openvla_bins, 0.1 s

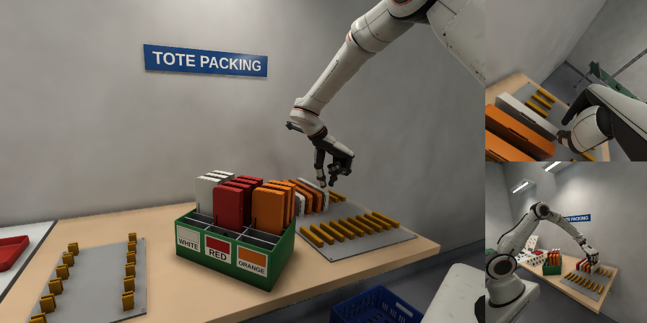R 314 75 886, 0 97 25, 93 -9 36, 3, tips 21 48 177, 22 84 178, 8 62 105, -14 57 94, -30 56 84. Base. Camera 395, 2 -97 -24

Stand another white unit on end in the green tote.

128 134 129 128 130 128 15 128 125 128 127 131 128 128 128 128 128 128 128 128 128 128 128 128 128
